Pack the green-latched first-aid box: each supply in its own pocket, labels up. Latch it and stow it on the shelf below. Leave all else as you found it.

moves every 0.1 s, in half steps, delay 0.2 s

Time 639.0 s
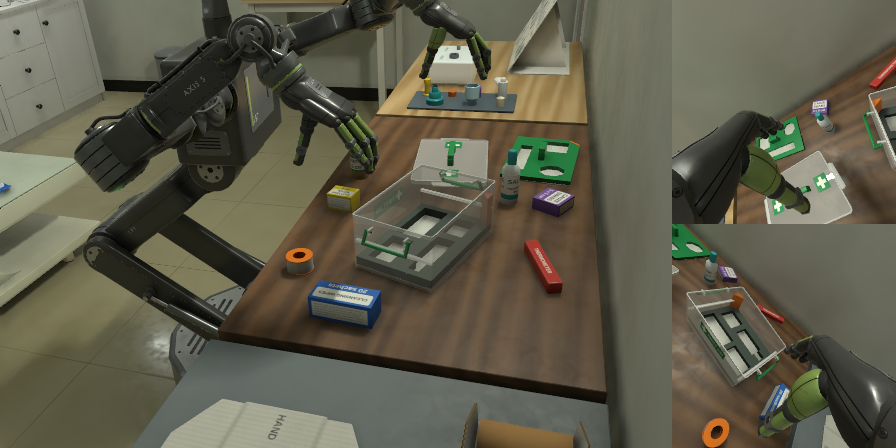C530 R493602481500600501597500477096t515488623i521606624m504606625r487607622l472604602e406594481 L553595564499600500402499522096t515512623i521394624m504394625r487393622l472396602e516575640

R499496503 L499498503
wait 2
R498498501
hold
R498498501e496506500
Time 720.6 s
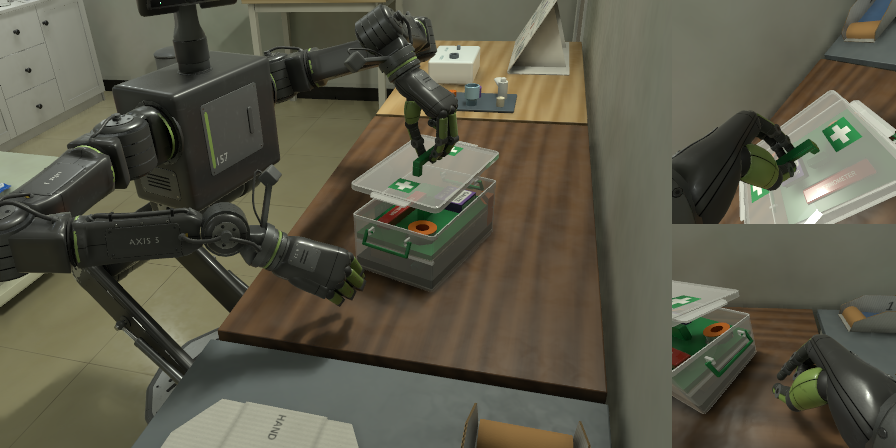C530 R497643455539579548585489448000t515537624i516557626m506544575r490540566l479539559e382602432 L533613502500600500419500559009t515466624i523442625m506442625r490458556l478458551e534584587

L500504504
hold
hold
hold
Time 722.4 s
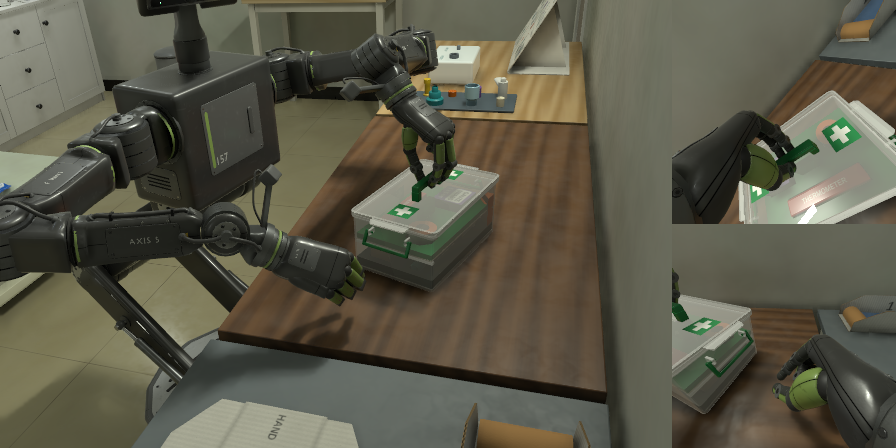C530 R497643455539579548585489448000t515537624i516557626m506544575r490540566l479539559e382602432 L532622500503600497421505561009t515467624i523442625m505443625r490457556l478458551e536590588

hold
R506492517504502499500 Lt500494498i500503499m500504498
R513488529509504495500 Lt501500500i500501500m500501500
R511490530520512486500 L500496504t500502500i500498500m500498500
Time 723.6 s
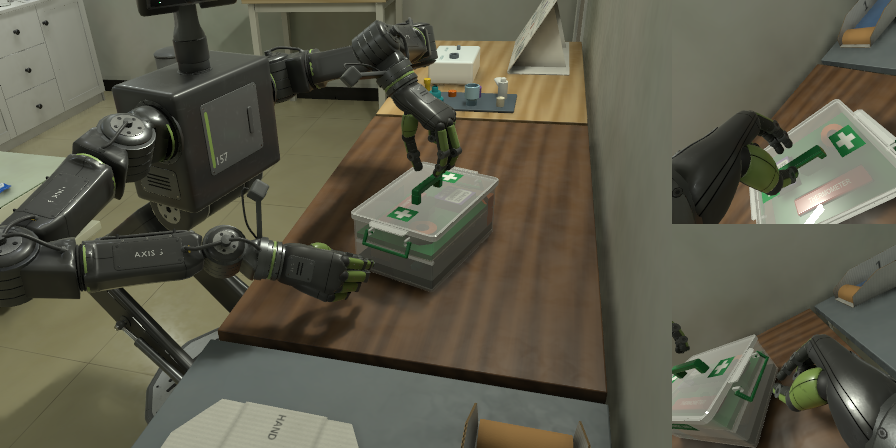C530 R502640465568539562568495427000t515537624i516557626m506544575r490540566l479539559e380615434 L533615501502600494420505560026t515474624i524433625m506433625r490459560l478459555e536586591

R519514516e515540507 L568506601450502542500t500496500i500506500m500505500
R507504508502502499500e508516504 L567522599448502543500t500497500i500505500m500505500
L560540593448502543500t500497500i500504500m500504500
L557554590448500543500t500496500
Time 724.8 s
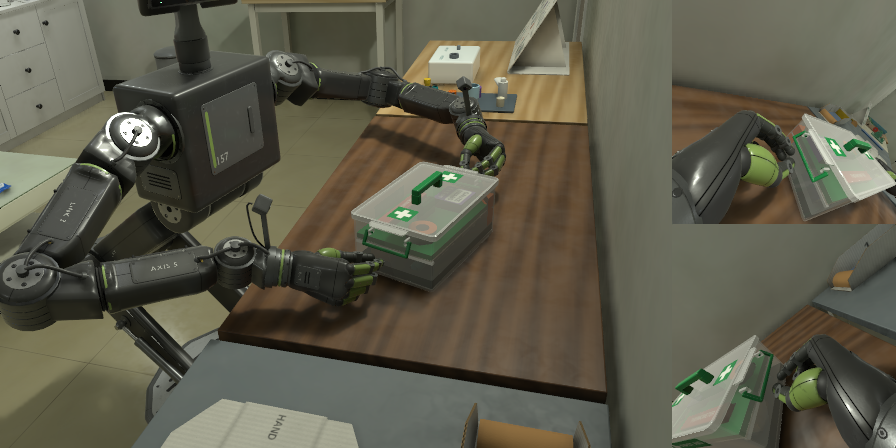C530 R506643469575526561563500422000t515537624i516557626m506544575r490540566l479539559e382626436 L557640537443527422420500559000t516461623i523445624m506445624r490460565l479461559e519628648

hold
hold
hold
R498500501 L497498499
R497500499 L497498497
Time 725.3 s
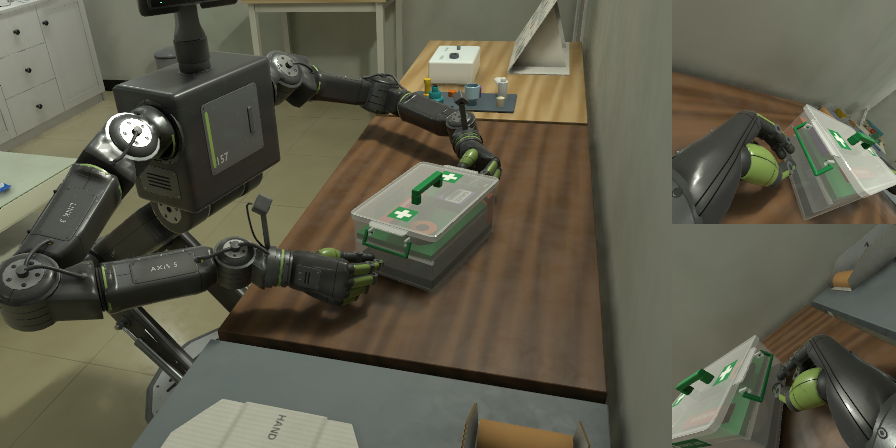C530 R506643469575526561563500422000t515537624i516557626m506544575r490540566l479539559e383627436 L555644534443526422420500559006t515464624i524442625m506443625r490460566l478461560e519630647

R497500499
hold
L498500501
hold
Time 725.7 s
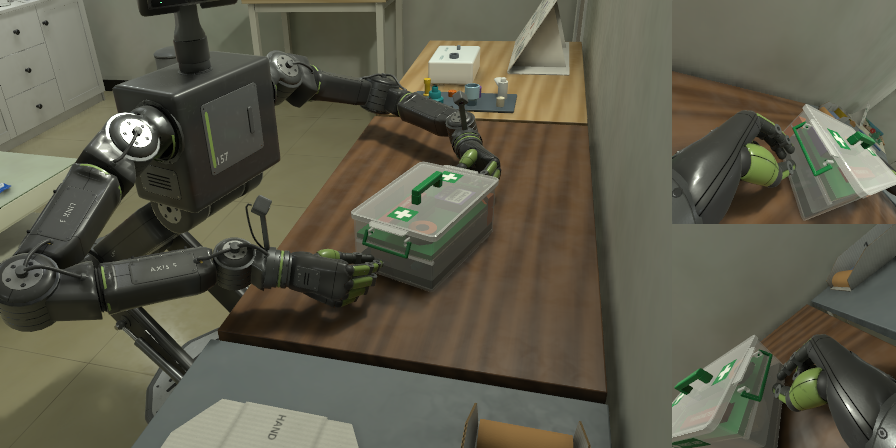C530 R506644469575526561563500422000t515537624i516557626m506544575r490540566l479539559e382627436 L555644534443526422420500560006t515464624i524442625m506443625r490460566l478461560e519630647

R501498502 L497498499498500501500
R505498509500498500500 L488502492
R513498517 L479506484501498502500
R513498519 L480502482
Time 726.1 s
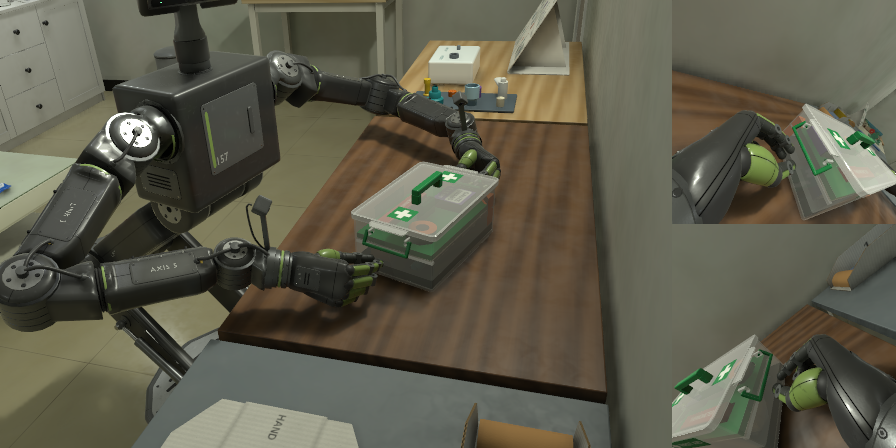C530 R506643469575526561563500422000t515537624i516557626m506544575r490540566l479539559e382627436 L554644534443526422420500559006t515464624i524442625m506443625r490460566l478461560e519631647

R507496514 L488496485500500500500
R499490503 L497488497
R493482492501500502500 L503482509
R491478488510502509500 L507476512505498507500
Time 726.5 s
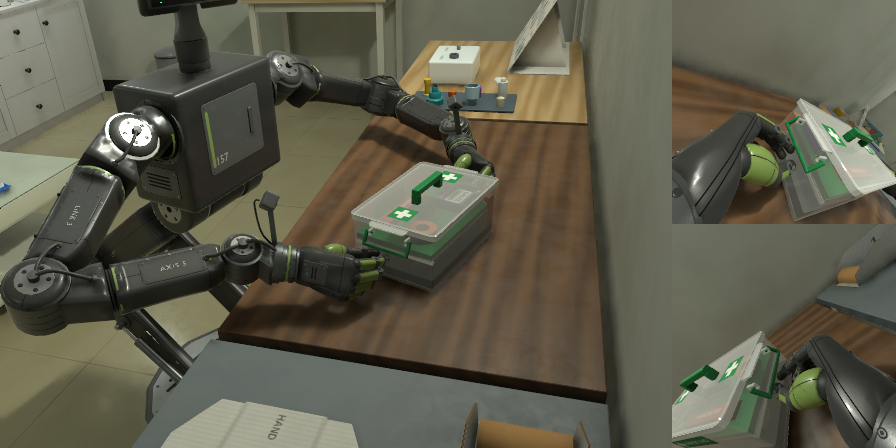C530 R508643472575526561563500423000t515537624i516557626m506544575r490540566l479539559e386628436 L551644530443525422419499559006t515464624i524442625m506443625r490460566l478461560e519631646

R489476489522508518500 L508470510512496515500
R489470487533512526500t502499501 L507464508516494520500
R489468489536512529500 L508464510517494522500
R492480495522506519500 L505478509509496514500
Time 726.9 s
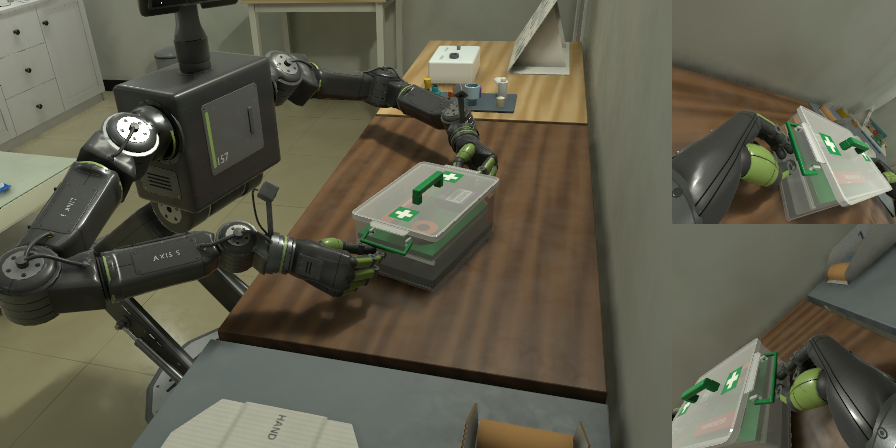C530 R506639469575526561559515421000t514537624i516557626m506544575r490540566l479539559e385623434 L553640532442526422418490557006t515464624i524443625m506443625r490460566l478461560e520626647

R496492500 L501492504504498505500
hold
R500498500500500500500
R500496500503502501500 L500496500
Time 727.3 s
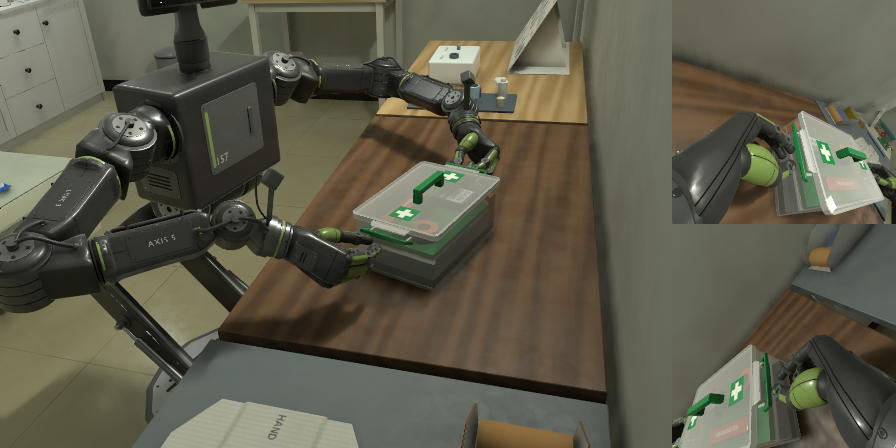C530 R505635468574526562553533422000t515536625i516557626m506544575r490540566l479539559e385616433 L554636534443526422418479554006t515464624i524443625m506443625r490460566l478461560e521620648

R505486502512506510500 L501484497507496506500
R508474505525510521500 L501468497512494515500
R509468507528510524500e533476492 L500462496514494516500
R507468506525510523500 L498462494512494515500e511468494
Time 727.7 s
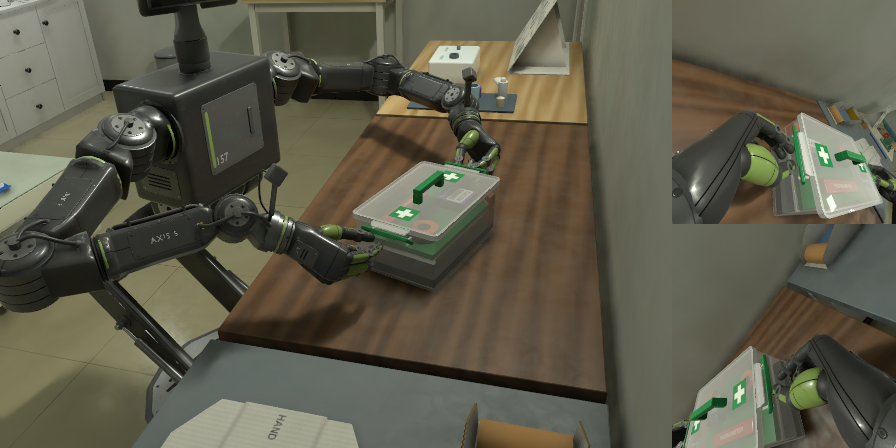C530 R506633468575526561549541423000t515536625i516557626m506544575r490540566l479539559e386616433 L554634533443526422418474551006t515464624i524443625m506443625r490460566l478461560e522619648

R509474512519506516500 L492466490509496512500
R511484517512504510500 L489474487507496508500
R511490519507502506500 L487486481
R511496519503500501500 L485494482
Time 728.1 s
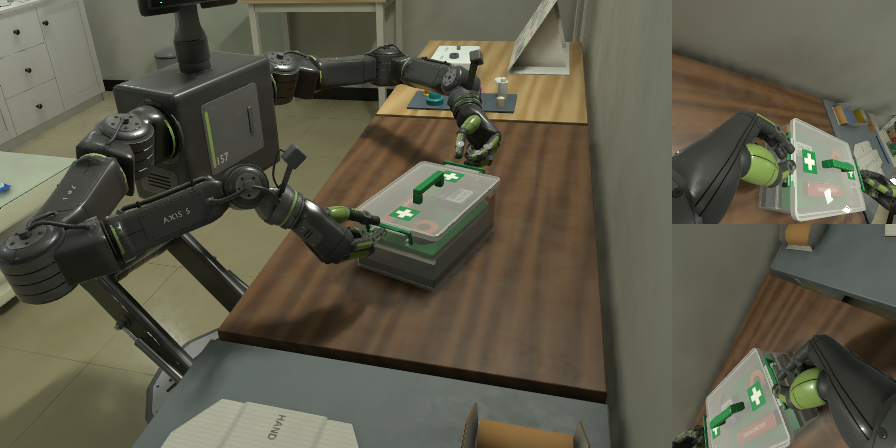C530 R508627471575527561537560429000t515536625i516557626m506544575r490540566l479539559e393612431 L554626532443526422420462546006t515464624i524443625m506443625r490460566l478461560e524613647

R512500521 L482500481
R513502523 L482502481498502501500m500496503
R511504524i500498499 L483500483m501492505
R508504521 L484498485m501489508
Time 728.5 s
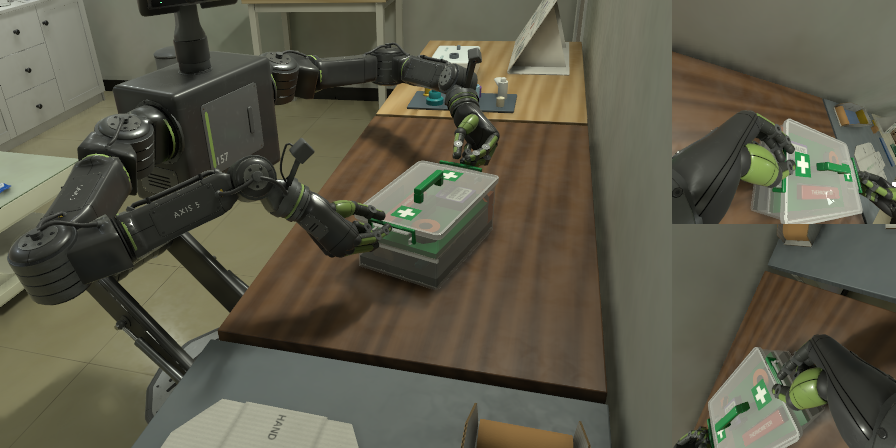C530 R510627472576527560534562429000t515536625i516559626m506544575r490540566l479539559e397612431 L552626529444528422419461544003t515464624i524443625m506450620r490460566l478461560e525612646

Lm501486509
Lm501484510
R504502516 L487498488m502482511
R492500495502498499500 L497498499498502501500m502481511
R480498475500502500500i500497500 L511498511500500500500m502479511
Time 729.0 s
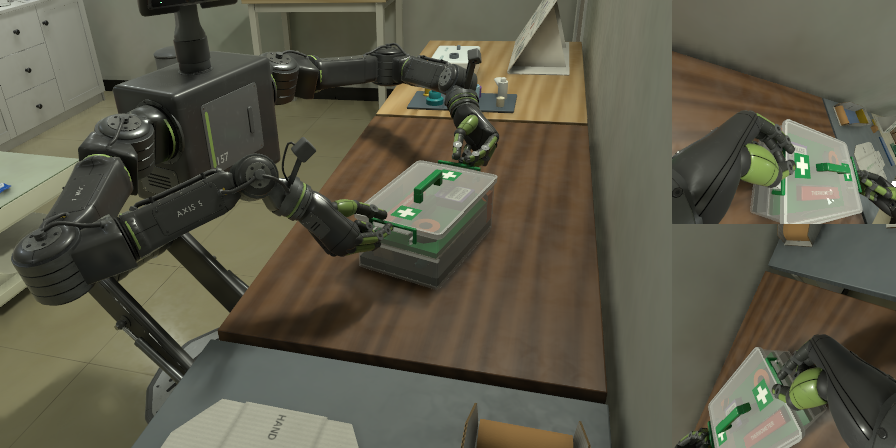C530 R511627473576527559534562429000t515536625i516559626m506544575r490540566l479539559e398612431 L552626529444527422419461544002t515464624i524443625m505451619r490460566l478461560e525612645

R482490475 L514494514m501483507
R487482483i500499500 L513480517499500498500m500494502
R489474487i500501500 L514470527502500493500m499508497
R489468489 L517464534505498485500m499512495
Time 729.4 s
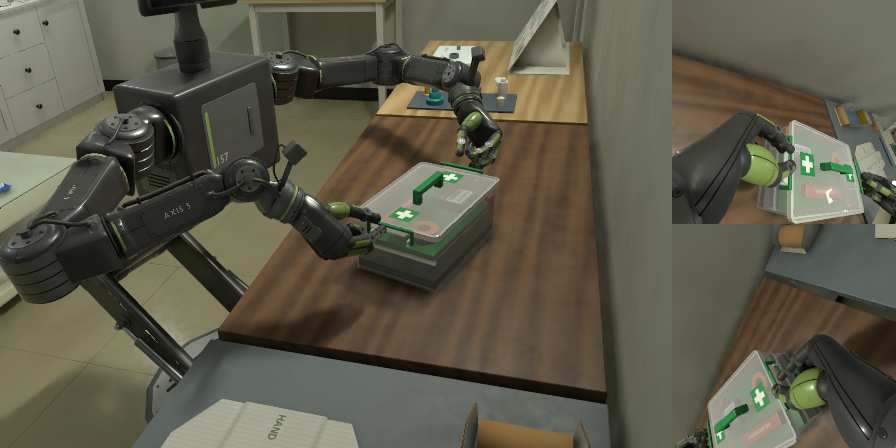C530 R508626469576527559533562429000t515536625i516556626m506544575r490540566l479539559e394611431 L554625531444528422419461544013t515464624i524443625m507430630r490460566l478461560e525612646

R501454504 L500462517510498475500
R514444520t500495500i499506500 L476468494516498464500t500506500i500494500m500498498
R518450525t500493500i499507500e539478496 L460474472521496454500t500511500i500489500m500491499
R514462520e533484498 L452476462525496446500
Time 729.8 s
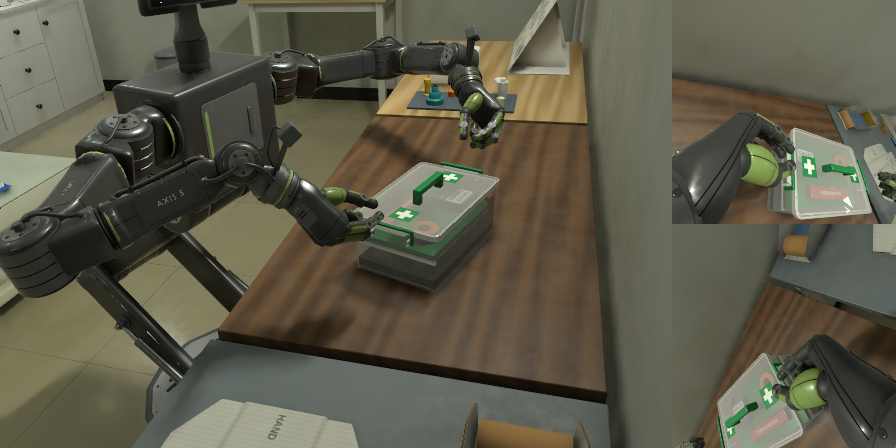C530 R508617468576527559533562429000t515536625i516557626m506544575r490540566l479539559e393609431 L556618536450540423414470541008t515464624i524442625m506441626r490460566l478461560e523609648

R506478511e522494500 L448480458525496442500t500506500
Re504496500 L447484456525494442500
L448484453524494440500
R498500501 L448488453526494439500
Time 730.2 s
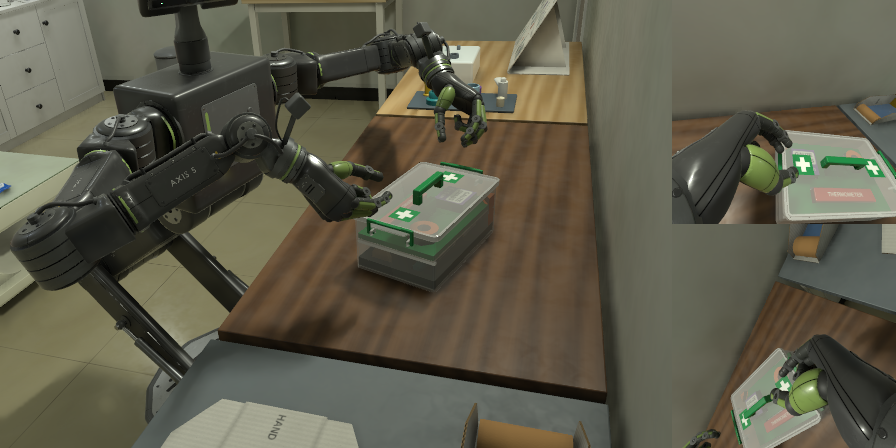C530 R510611472576527559533562428009t515529625i515563625m506544575r490540566l479539559e400606430 L545615526479572434407505535028t515475624i524432625m506432625r490460566l478461560e529602640

L448492453527494441500
L450494452525496442500
L450498452525496442500e521466379
L451498454524496444500e508462373
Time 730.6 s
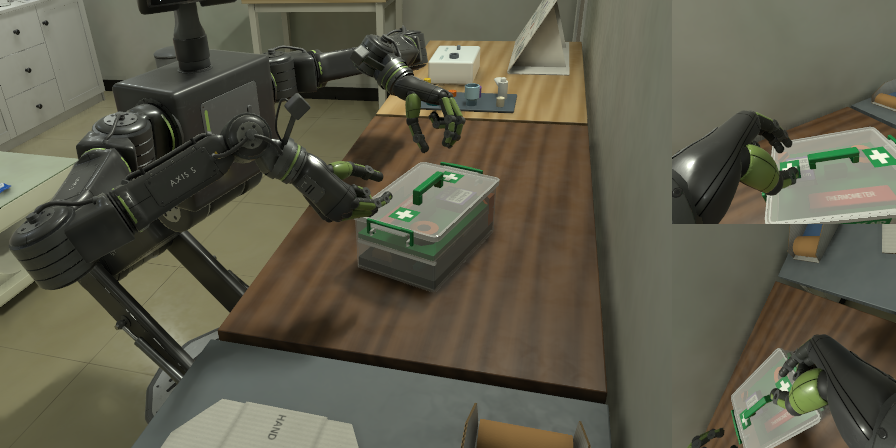C530 R510611472576527559533562429010t515529625i515563625m506544575r490540566l479539559e400605430 L537614518513585448414535536028t515475624i524432625m506432625r490460566l478461560e535598625

L453500454520496452500e499470377
L460506457516496464500e489474391
L482516468509498479500
L500520483
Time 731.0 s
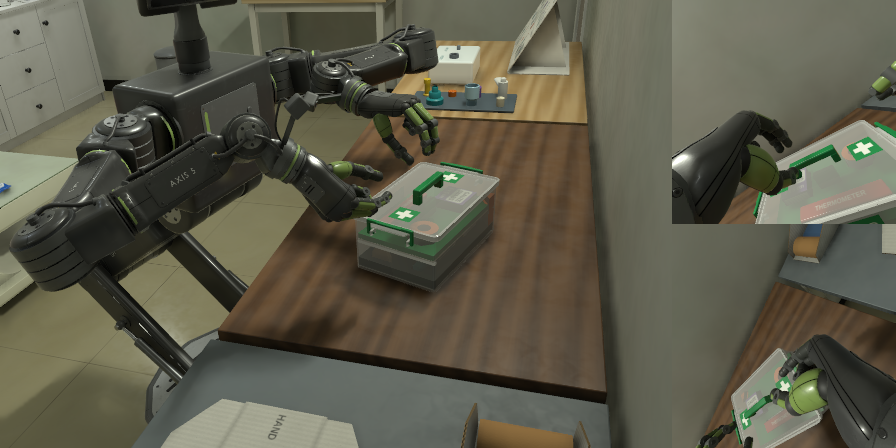C530 R510611471576527559533562429010t515529625i515563625m506544575r490540566l479539559e400606430 L528614507547580463432559542028t515475624i524432625m506432625r490460566l478461560e537591598

L507514495
hold
hold
hold
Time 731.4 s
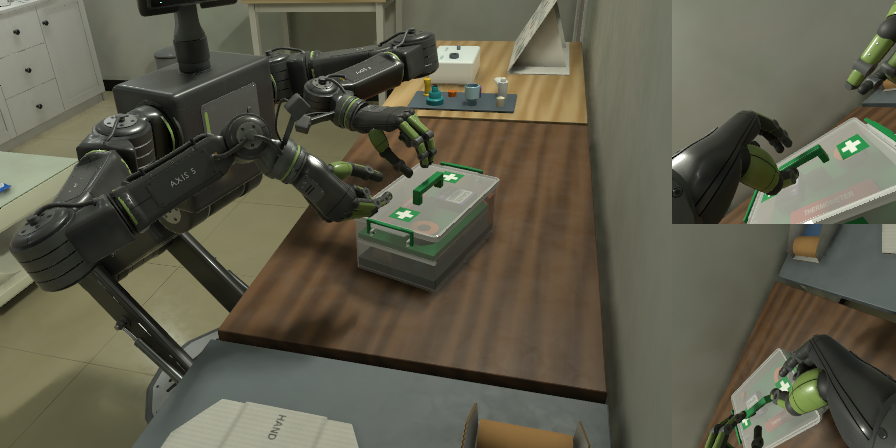C530 R510611472576527559533562429010t515529625i515563625m506544575r490540566l479539559e400606430 L527617504552578465435562544028t515475624i524432625m506432625r490460566l478461560e536591589

hold
hold
hold
R500496504 L500498504
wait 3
R501498502 L511512494500502500500t500496500i500501500m500501500
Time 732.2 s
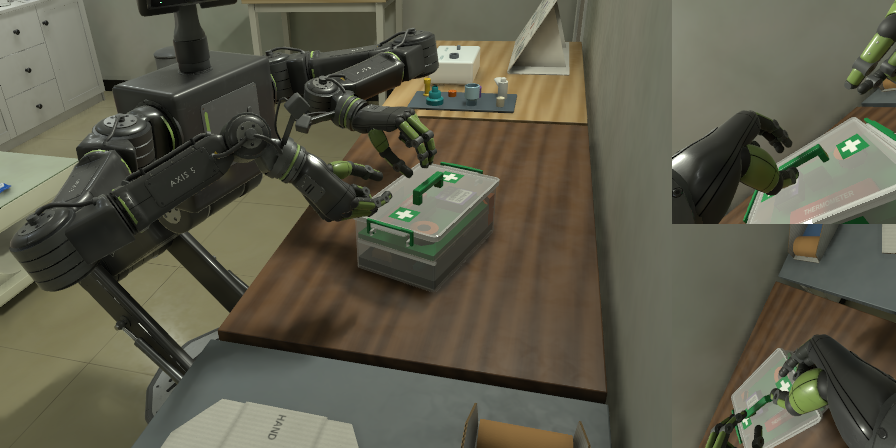C530 R510611472576527559533562429010t515529625i515563625m506544575r490540566l479539559e401606430 L527617504551578465435562544028t515475624i524432625m506432625r490460566l478461560e536591589

L519524489500506500500t501492498i500503499m500503499r500500498l501500498
L521526488t500497500i500501500m500501500r500500499l501500500
L515520490t500493498i500503499m500504499r500500499l500500499
L508512493t499499501i500503501m500504501r500500501l500500501
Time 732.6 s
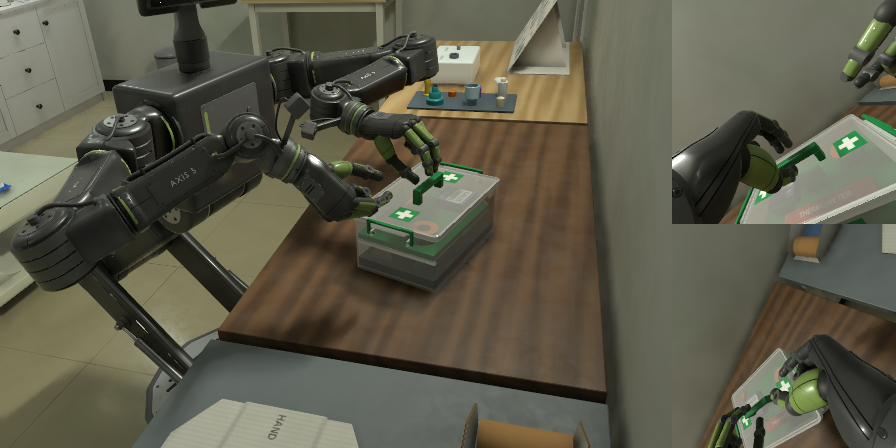C530 R511611472576527559533562429010t515529625i515563625m506544575r490540566l479539559e401606430 L531622501550579464436562545021t516469623i524434625m506434625r490460565l479461559e537594591

L503506497t500498501
L503504501t500505501i500503501m500504501
Li500505500m500501500
Li500506500
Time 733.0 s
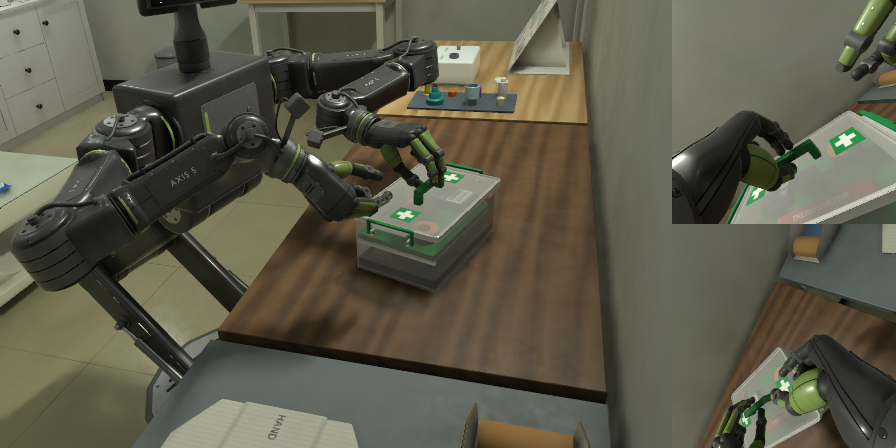C530 R510611472576527559533562429010t515529625i515563625m506544575r490540566l479539559e401606430 L532624500550579464436562545017t515469624i524436626m506437626r490460566l479461559e537595591

Li500506499
Lt500498500i500502499m500502499
Lt501487497i499506498m500507498r500500498l500500498
L499496503t502477492i498510496m499512495r500500497
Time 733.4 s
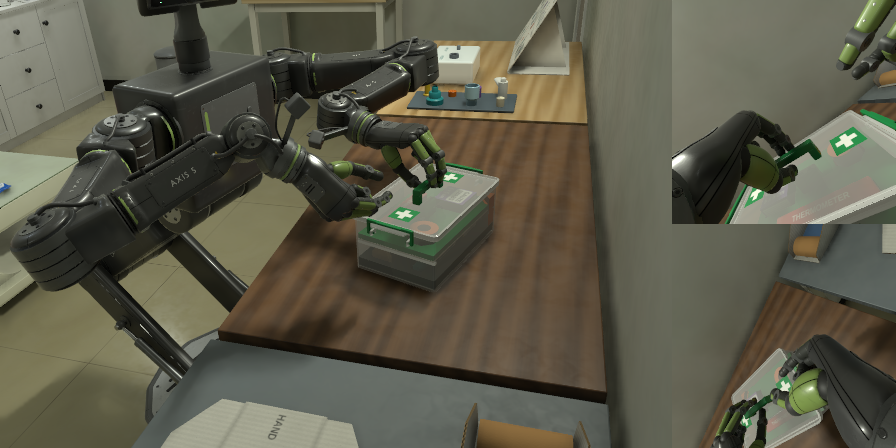C530 R510611472576527559533562429010t515529625i515563625m506544575r490540566l479539559e401606430 L532624500550579464436562545017t515471624i524441626m506438626r490460566l479461560e537596591

L500482504t503474490i497513495m499512494l501500497
L498466511r500500497e500478511
L497458533t503475490i498512495m500510495r500500497l501499497e500472528
L496460557500496500500
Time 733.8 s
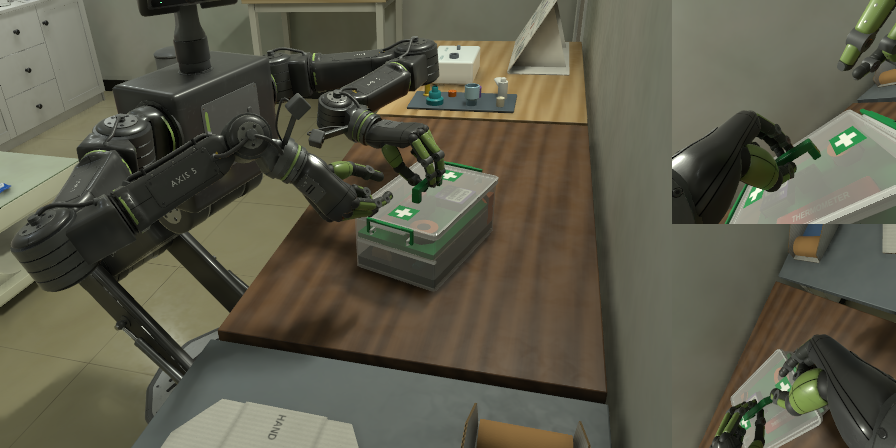C530 R511611471576527559533562429010t515529625i515563625m506544575r490540566l479539559e401606430 L532622501550579464436561546009t515467623i523443625m506443624r490460563l479461557e537594592

L496466574500494500500t502475490r500500497l500500498
L495472579500494500500m499509496l500500498
L497482565500494500500r500499497l500500498
R499498503 L497486548e498494539
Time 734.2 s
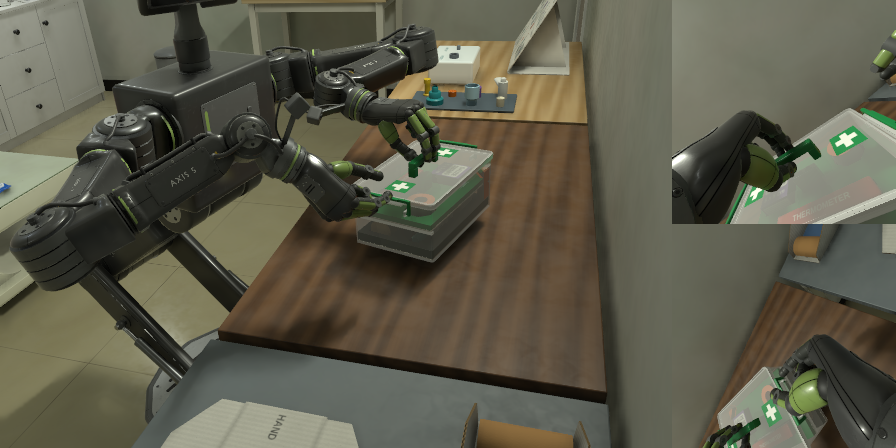C530 R511611472576527559533562429010t515529625i515563625m506544575r490540566l479539559e400606430 L532616515551579466434561544009t515467624i524444624m507443624r490460559l479460554e537591603

L497490527500498500500m499510495l500499498e498494524
Lt504475490i497511496r499499498e498494507
hold
hold
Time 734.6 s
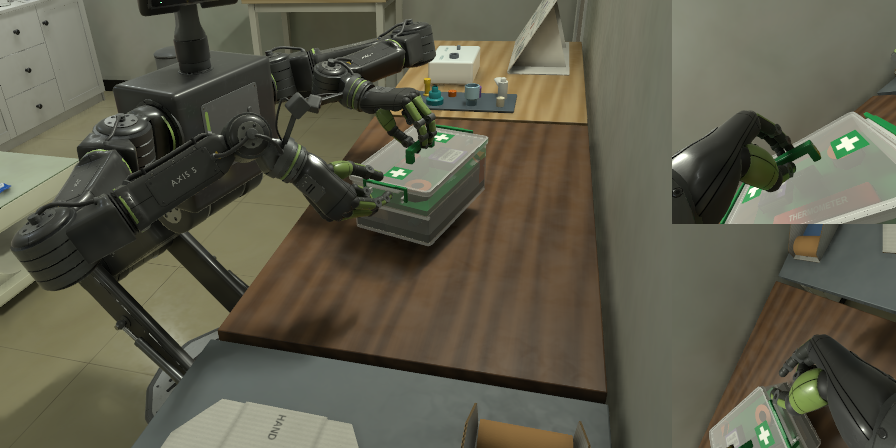C530 R511611472576527559533562429010t515529625i515563625m506544575r490540566l479539559e401606430 L532614522552579467433561542009t514467624i524444624m507443624r490459557l479459552e537590609

Lr500498499l500499500
hold
hold
hold
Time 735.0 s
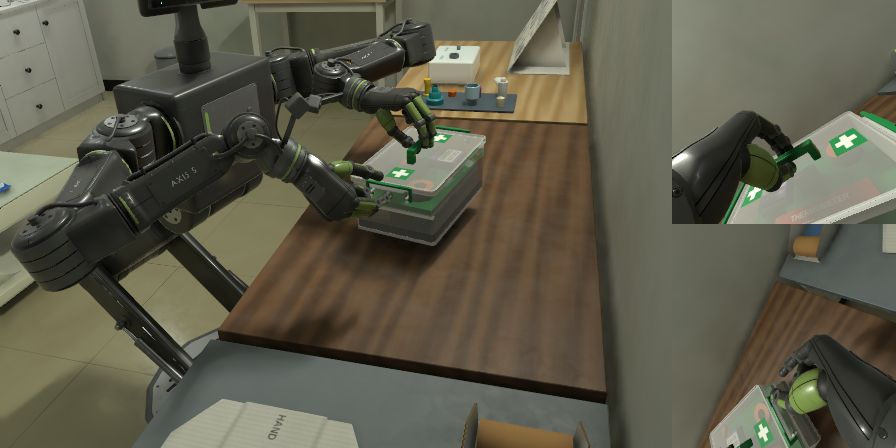C530 R511611472576527559533562429010t515529625i515563625m506544575r490540566l479539559e401606430 L532614521552579467433561542009t515467624i523444625m507443624r490457556l478459551e537590608

hold
hold
hold
hold
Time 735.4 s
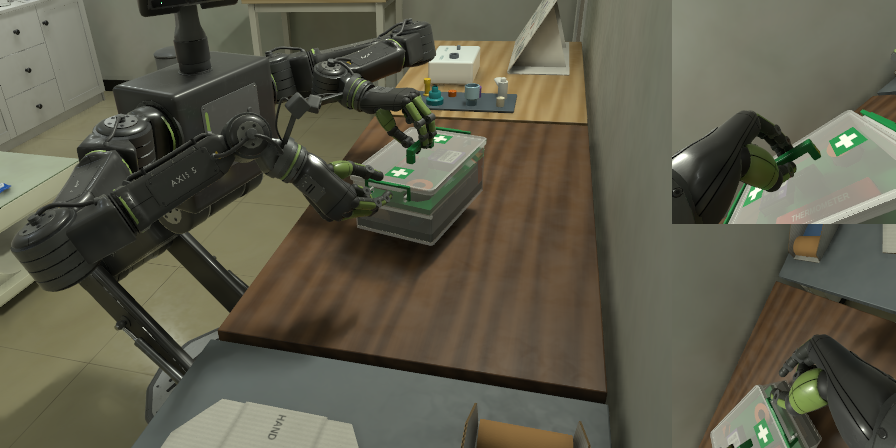C530 R511611472576527559533562429010t515529625i515563625m506544575r490540566l479539559e401606430 L532615521552579467433561542009t515467624i523444625m507443624r490457556l478458551e537590608

hold
hold
hold
hold
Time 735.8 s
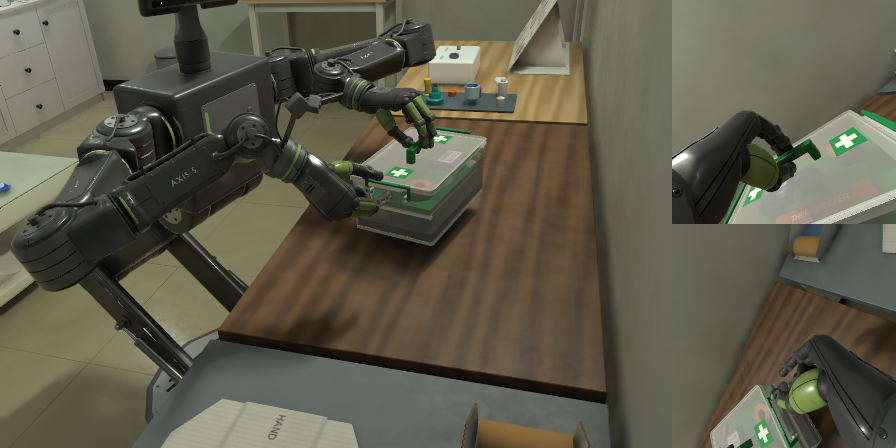C530 R511611472576527559533562429010t515529625i515563625m506544575r490540566l479539559e401606430 L532615521552579467433561542009t515467624i523444625m507443624r490457556l478458551e537590608

hold
hold
hold
hold
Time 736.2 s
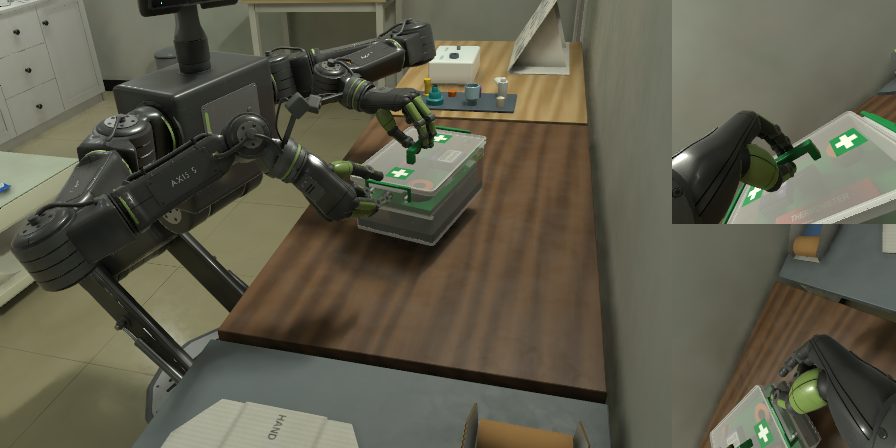C530 R511611472576527559533562429010t515529625i515563625m506544575r490540566l479539559e401606430 L532615521552579467433561542009t515467624i523444625m507443624r490457556l478458551e537590608

hold
hold
hold
hold
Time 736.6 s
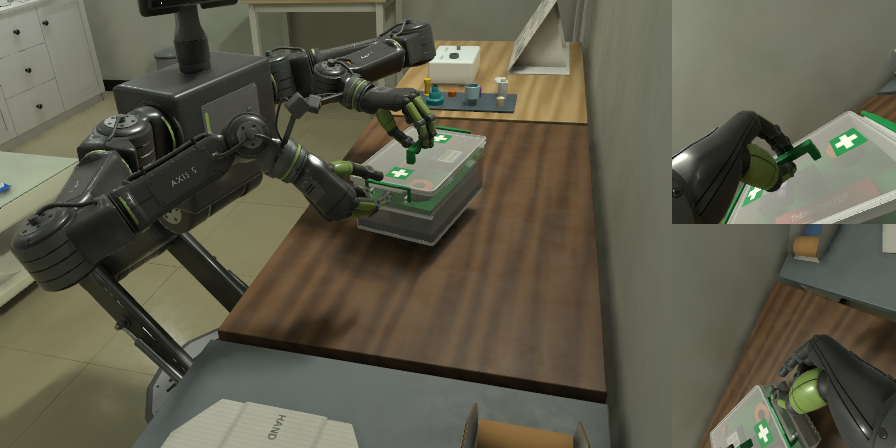C530 R511611472576527559533562429010t515529625i515563625m506544575r490540566l479539559e401606430 L532615521552579467433561542009t515467624i523444625m507443624r490457556l478458551e537590608

B495499502
B485498506
B474497511
L489488506 B464495514
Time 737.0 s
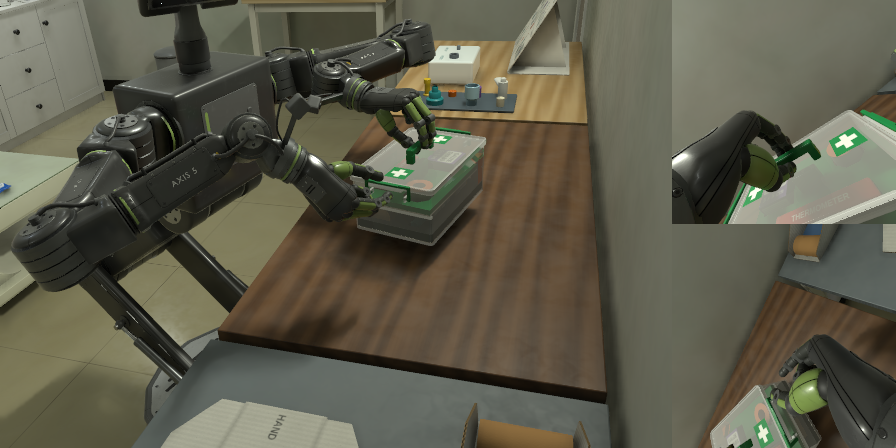C530 R510611473576527559533562429010t515529625i515563625m506544575r490540566l479539559e399606431 L530615523552579468433561542009t515467624i523444625m507443624r490457556l478458551e534590610

B456494517
B449493521
B443492523
B439491525
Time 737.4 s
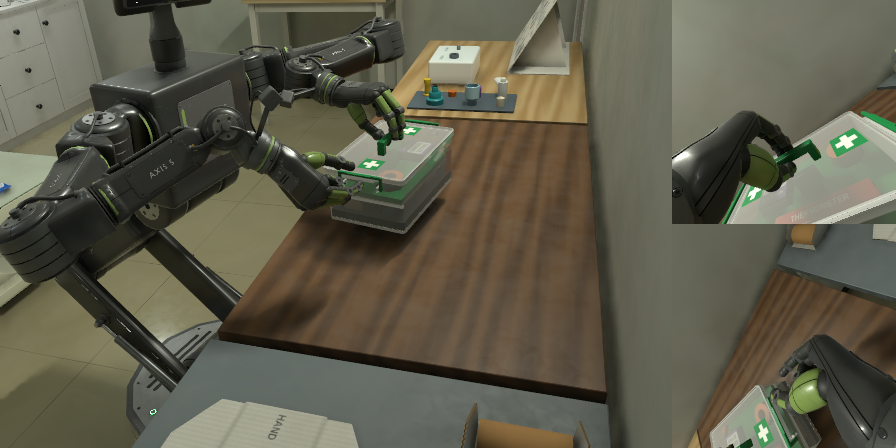C530 R496610486573527563537562431010t515529625i515563625m506544575r490540566l479539559e388606438 L514614537554579470431561538009t515467624i523444625m507443624r490457556l478458551e514590624

B436490526
B435490527
B435490526
B438491525
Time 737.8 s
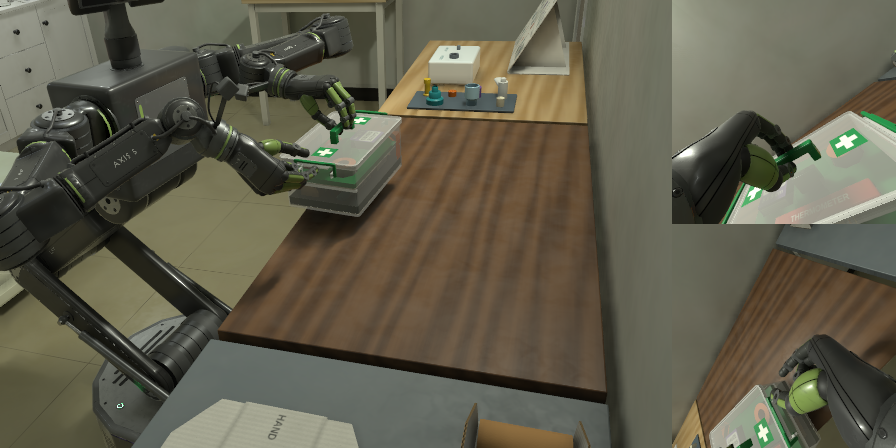C530 R478611501568527568542562433010t515529625i515563625m506544575r490540566l479539559e377606445 L493614553556579474428561533009t515467624i523444625m507443624r490457556l478458551e491590638

B441491524
B447492522
B454494519
B463495515
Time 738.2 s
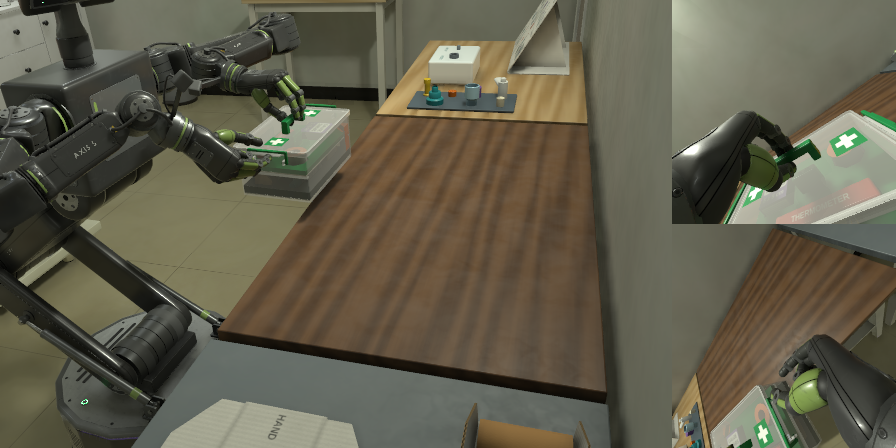C530 R457611516563527573547562437010t515529625i515563625m506544575r490540566l479539559e360606452 L467614569558579479426561528009t515467624i523444625m507443624r490457556l478458551e459590654

B472496511
B482498508
B492499504
hold
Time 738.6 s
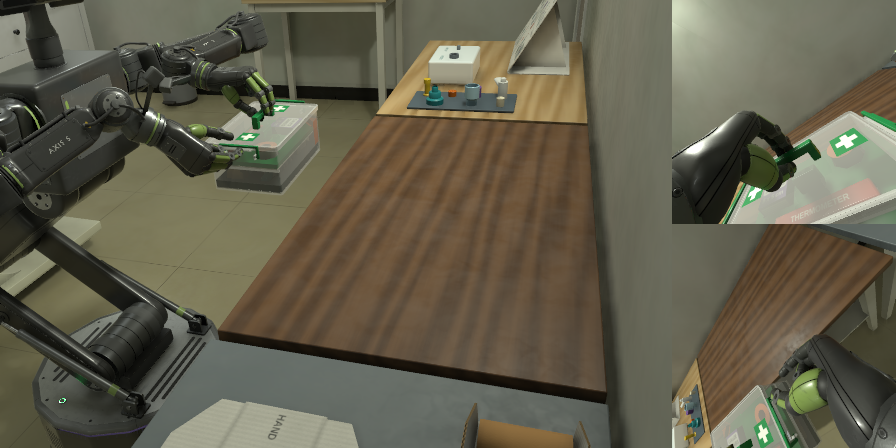C530 R444610524560527576550562439010t515529625i515563625m506544575r490540566l479539559e350606457 L453614578559579481425562524009t515467624i523444625m507443624r490457556l478458551e438590663

hold
hold
hold
hold
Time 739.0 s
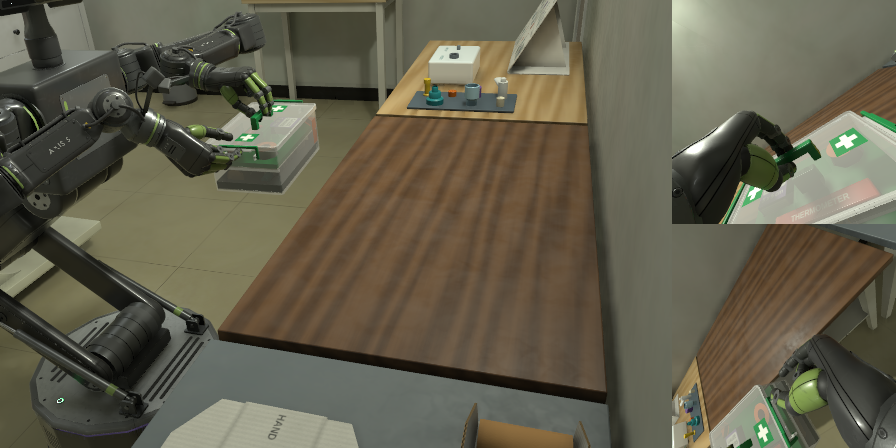C530 R445611525559527576550562439010t515529625i515563625m506544575r490540566l479539559e349606457 L453615578558579481425561524009t515467624i523444625m507443624r490457556l478458551e435590664

hold
hold
hold
hold
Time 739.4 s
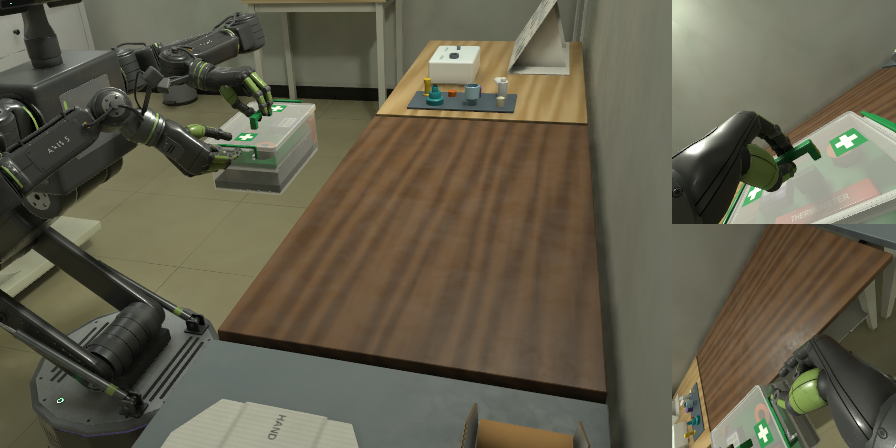C530 R444611525559527576550562439010t515529625i515563625m506544575r490540566l479539559e348606457 L452614578558579481425561524009t515467624i523444625m507443624r490457556l478458551e435590664

hold
hold
hold
hold
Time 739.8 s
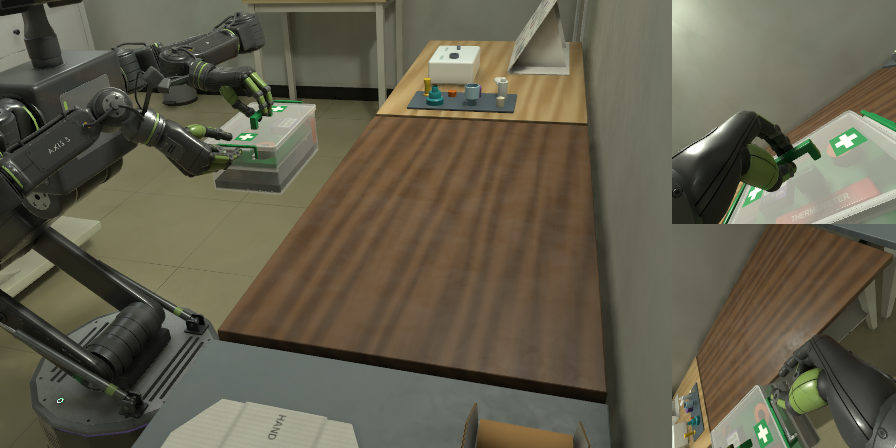C530 R444611525559527576550562439010t515529625i515563625m506544575r490540566l479539559e348606457 L452614578558579481425561524009t515467624i523444625m507443624r490457556l478458551e435590664

hold
Lt503474489i499510496
hold
hold
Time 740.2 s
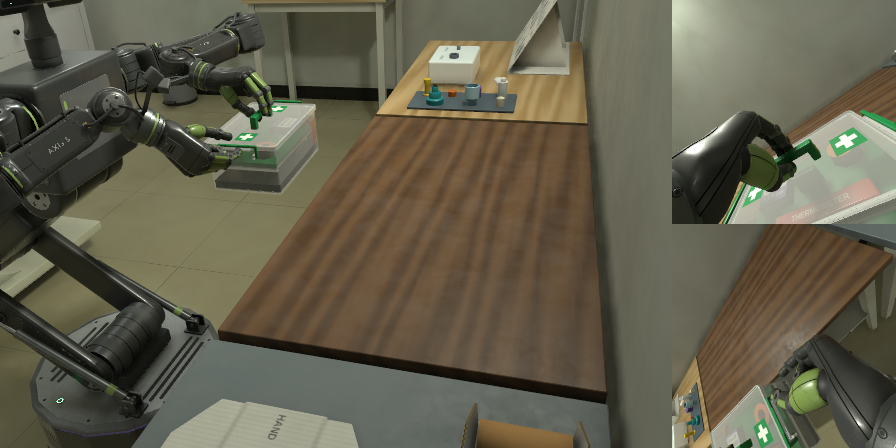C530 R444611525559527576550562439010t515529625i515563625m506544575r490540566l479539559e348606457 L452614578558579481425561524009t515467624i523444625m507443624r490457556l478458551e435590664

hold
hold
hold
hold
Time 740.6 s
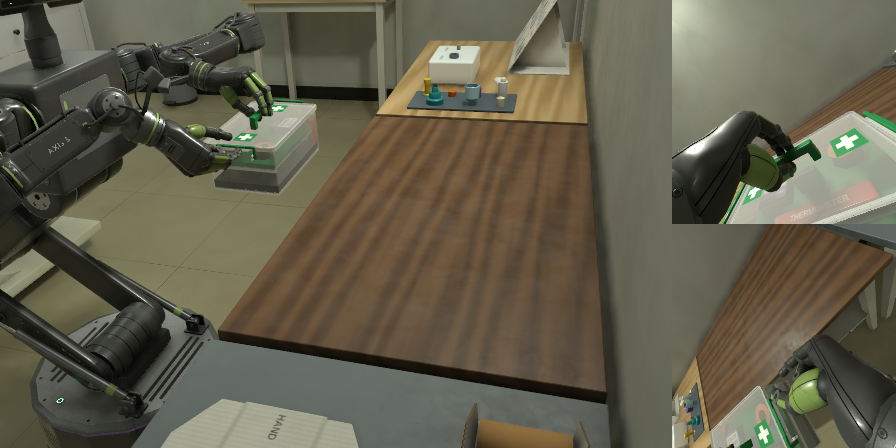C530 R444611525559527576550562439010t515529625i515563625m506544575r490540566l479539559e348606457 L452614578558579481425561524008t515467623i524444625m507443624r490457556l478458551e435590664

hold
hold
R498502501 L498500501
R498516501e500518500 L498512501e500516500
